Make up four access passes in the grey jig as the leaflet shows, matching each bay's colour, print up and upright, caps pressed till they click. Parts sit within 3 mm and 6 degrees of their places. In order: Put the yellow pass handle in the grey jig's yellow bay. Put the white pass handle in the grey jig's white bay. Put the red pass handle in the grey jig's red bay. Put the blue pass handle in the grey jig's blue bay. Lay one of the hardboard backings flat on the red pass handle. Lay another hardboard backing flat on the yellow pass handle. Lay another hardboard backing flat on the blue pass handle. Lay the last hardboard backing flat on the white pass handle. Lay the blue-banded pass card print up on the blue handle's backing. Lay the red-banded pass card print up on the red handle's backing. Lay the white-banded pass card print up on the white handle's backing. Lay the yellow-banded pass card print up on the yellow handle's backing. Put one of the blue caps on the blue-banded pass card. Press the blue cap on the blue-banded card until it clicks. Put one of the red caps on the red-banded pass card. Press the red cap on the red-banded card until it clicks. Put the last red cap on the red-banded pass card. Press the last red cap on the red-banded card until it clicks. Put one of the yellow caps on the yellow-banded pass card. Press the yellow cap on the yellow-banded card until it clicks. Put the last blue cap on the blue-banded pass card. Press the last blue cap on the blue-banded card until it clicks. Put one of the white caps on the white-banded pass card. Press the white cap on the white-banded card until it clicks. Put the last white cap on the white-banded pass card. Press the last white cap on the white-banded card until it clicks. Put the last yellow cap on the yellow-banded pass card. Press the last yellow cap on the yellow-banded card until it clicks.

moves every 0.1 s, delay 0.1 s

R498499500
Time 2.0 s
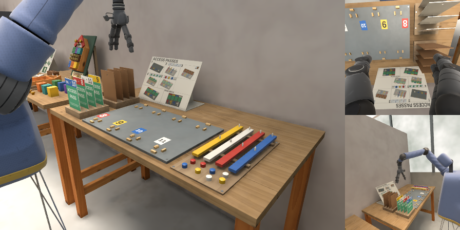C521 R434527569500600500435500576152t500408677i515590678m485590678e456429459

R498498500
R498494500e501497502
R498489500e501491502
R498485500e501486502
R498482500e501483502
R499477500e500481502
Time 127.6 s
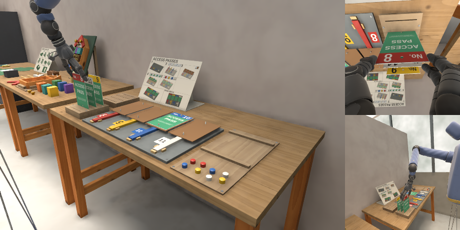C521 R374560568527591530434495575121t500424677i515570678m485564678e430423504

R499484500
R499491500
hold
hold
hold
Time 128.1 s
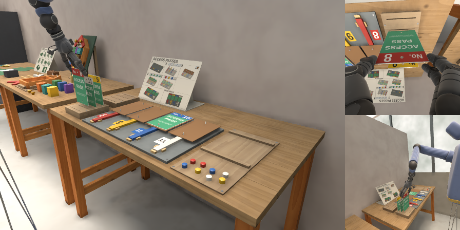C521 R374555568527591530434495575121t500424677i515570678m485564678e430418501

R498499500
hold
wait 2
R505499495
R513500489499500501500
R524500482498500502500
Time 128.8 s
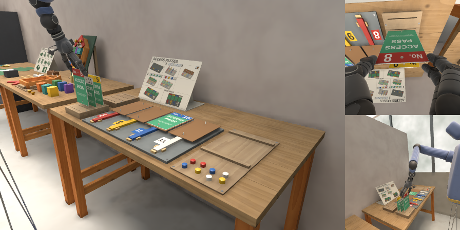C521 R375555567527591530434495575121t500424677i515570678m485564678e431418501

R534500477497500503500e536502466
R540500471497500503500e541501458
R543500469497500503500e543503453
R543500468496500503500e542505450
R543501470496500504500e539506448
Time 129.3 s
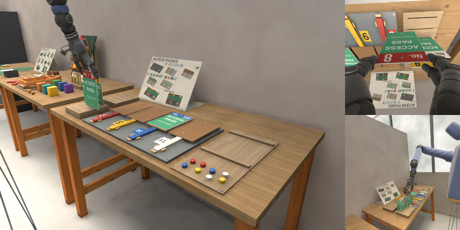C521 R396556553522594526434495575121t500424677i515570678m485564678e450418482

R538503475495500504500
R534505481495500504500
R528510494493500505500
R524515506491501507500
R526515521492501507500e506517501
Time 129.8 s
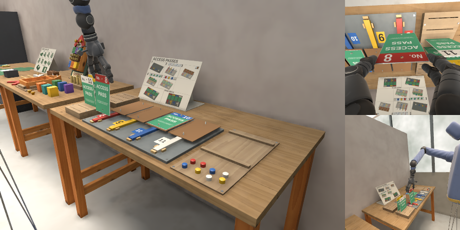C521 R415560543513598516434497575121t500424677i515570678m485564678e466423461

R529510530494501505500
R531508533495500504500
R531510534496500503500e498515515
R532514534497500502500e496517519
R530517533498500502500e495520521
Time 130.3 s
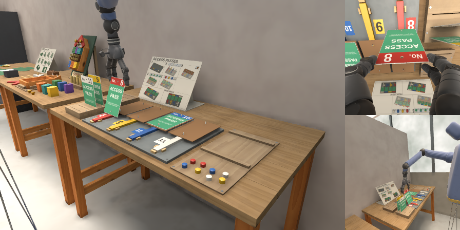C521 R432567560504600505435499576121t500424677i515570678m485564678e466431466

R528522532498500502500e494523522
R526526530499500501500e493526524
R524530528499500501500e492529525
R522533525e491530525
R519535521500500500500
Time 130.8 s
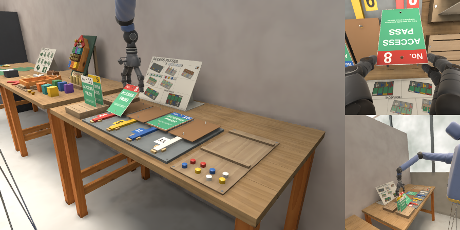C521 R447581576499600500434499576121t500424677i515570678m485564678e462443478

R515534518500500500500
R512532515
R510527513499500500500
R508520510499500501500
R505515508499500501500
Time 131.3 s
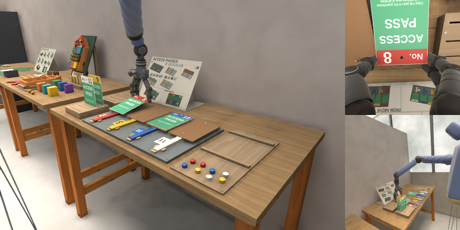C521 R455598585497600498434500575120t500424677i515570678m485564678e457458489

R505511506
R503509506499500500500
R501504503
R499501501
hold
